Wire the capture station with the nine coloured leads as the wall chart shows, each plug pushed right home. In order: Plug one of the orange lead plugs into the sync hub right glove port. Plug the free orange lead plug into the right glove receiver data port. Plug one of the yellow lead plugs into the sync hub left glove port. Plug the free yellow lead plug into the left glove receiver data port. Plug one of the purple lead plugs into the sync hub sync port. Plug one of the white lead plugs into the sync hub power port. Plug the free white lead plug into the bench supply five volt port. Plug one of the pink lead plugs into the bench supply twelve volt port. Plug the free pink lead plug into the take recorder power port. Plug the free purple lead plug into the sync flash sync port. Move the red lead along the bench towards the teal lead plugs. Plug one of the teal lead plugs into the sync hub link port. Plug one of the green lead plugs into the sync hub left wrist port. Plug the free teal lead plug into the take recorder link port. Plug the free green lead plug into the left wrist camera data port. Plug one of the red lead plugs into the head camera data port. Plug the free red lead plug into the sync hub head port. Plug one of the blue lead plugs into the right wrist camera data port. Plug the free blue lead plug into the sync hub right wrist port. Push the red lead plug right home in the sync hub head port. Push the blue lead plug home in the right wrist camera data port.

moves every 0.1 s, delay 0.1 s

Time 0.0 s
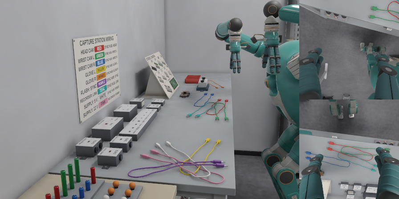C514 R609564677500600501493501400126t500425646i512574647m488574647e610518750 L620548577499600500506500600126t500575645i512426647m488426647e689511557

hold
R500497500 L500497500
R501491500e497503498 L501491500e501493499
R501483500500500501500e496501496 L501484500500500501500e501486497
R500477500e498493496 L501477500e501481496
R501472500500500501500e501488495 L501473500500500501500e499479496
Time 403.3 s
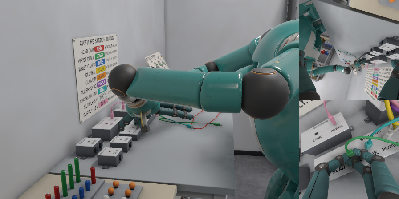C514 R478605583437574523554520582000t500491643i512516647m488494641e568557622 L496569462529567568405525516126t500601626i512398629m488398628e545532390

R501499499t500498500i500502500m500503500
R502497499t500497500i500503500m500504500
R504495498t500493500i500506499m500514502
R508491497t500493501i500506499m500520504
R513486495t500494501i500503499m500518504
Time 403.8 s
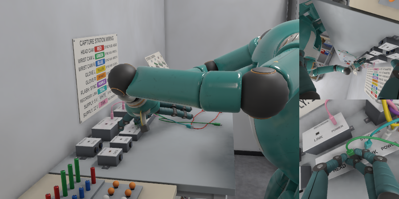C514 R480602582438575523554520582015t500483644i512523646m488506643e568556623 L496569462529567568404525517126t500601626i512398629m488398628e545532390

R517479494500500499500i500498500m500513503
R521474494498501497500t500498501i500496500m500507502
R524474497495503493500m500504501
R526478500491505489500
R527482505487507485500t500499500
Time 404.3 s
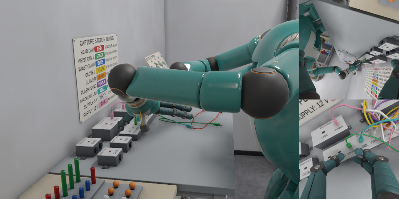C514 R491590580444580521558520579023t500480645i512521646m488519646e570550627 L496569462529567568404525517126t500601626i512398629m488398628e545532390

R527485508485509482500
R527489509484509480500
R527493509483509479500
R526499509483509480500e509496509
R525505509483509480500e511495510
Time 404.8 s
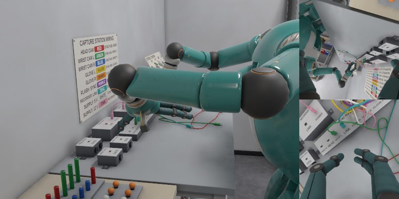C514 R507584585478598501577516562024t500479645i512520646m488519646e573546633 L496569462529567568405525517126t500601626i512398629m488398628e545532390

R525510509483509479500e512500508
R525512508483510480500e513504507
R525515508483509480500e513500508
R525514509483509480500e513501508
R525513509483509480500
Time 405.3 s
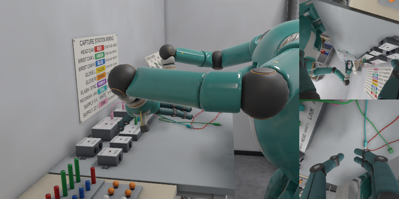C514 R521590589515595472590499544024t500479645i512520646m488519646e580546637 L496569462529567568404525516126t500601626i512398629m488398628e545532390

R525515509483509480500
R522516508484508482500e510507502
R518519506486507484500e507505501
R512521504490506487500
R506523502493504491500
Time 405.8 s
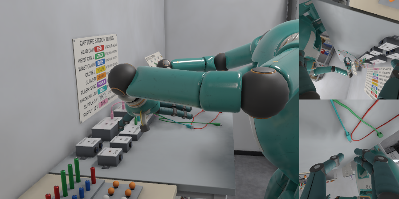C514 R534598593538573443592478533024t500479645i512520646m488519646e585552638 L496569462529567568404525516126t500601626i512398629m488398628e545532390

R502517501496502495500
R501511500498501497500
R500506500
hold
hold
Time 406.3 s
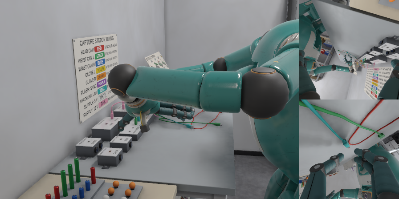C514 R535605594541567438591473531024t500479645i512520646m488519646e584555636 L496569462529567568405525517126t500601626i512398629m488398628e545532390

hold
R501502498502502498500t500505500i500496500m500496500
R502504497503504496500
R503506496503505495500i500496500m500496500
R503507495504506494500t500505500i500496500m500496500
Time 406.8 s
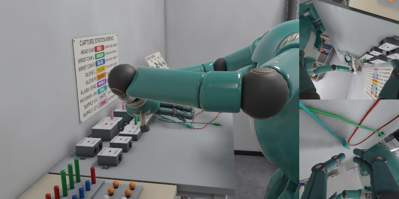C514 R536607592541567438591467526016t500483645i512517646m488516646e585555636 L496569462529567568405525516126t500601626i512398629m488398628e545532390

R502507495504506494500i500496500m500496500
R502507496503504495500t500505500i500496500m500496500
R501507498502502497500t500505500i500496500m500496500
R500507500t500505500i500496500m500496500
R500504500t500505500i500496500m500496500
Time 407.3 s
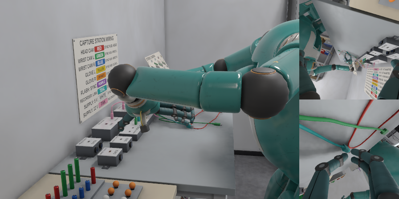C514 R536611591542567439590460518002t500491645i512511646m488510646e584557635 L496569462529567568405525517126t500601626i512398629m488398628e545532390

Rt500504500i500496500m500496500
R501501500t500503500i500496500m500496500
Rt500500501i500500501m500498500
Rt500504498i500497499m500498499
R500502500i500497498m500498499
R500503500t500505498i500495498m500496499
Rt500505498i500494498m500496499
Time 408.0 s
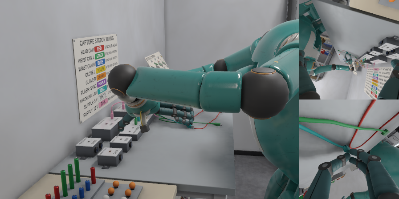C514 R536611591542567439590460518000t500496645i512509647m488505646e584557635 L496569462529567568405525516126t500601626i512398629m488398628e545532390

Rt500506498i500493498
Rt500506497i500492497m500496498
R501503500t500507497m500495498
Rt500508496i500491496m500495497
R500503499
R497503498t500509496i500490496m500494497
R494503496
R491503494
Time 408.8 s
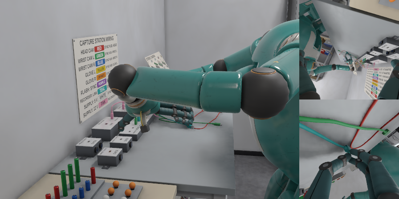C514 R535611590543567439590459518000t500497644i512510647m488504645e583557634 L496569462529567568405525517126t500601626i512398629m488398628e545532390

R491501493t500509495
R492499494
R495496497
R498494499t500509495i500488496m500493497
R500495500t500506497i500494498m500495498
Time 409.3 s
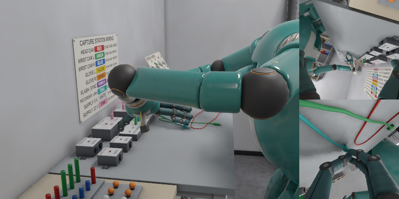C514 R532610588542567439590459518000t500498644i512505645m488504645e580557633 L496569462529567568405525516126t500601626i512398629m488398628e545532390

Rt500507497i500494498m500494498
Rt500508496i500493497m500493497
Rm500492497
R500499501499500501500t500509495i500492496
R501496504498497504500t500503497i500498498m500497498
R502493508496494506500t500491500i500507500m500507500
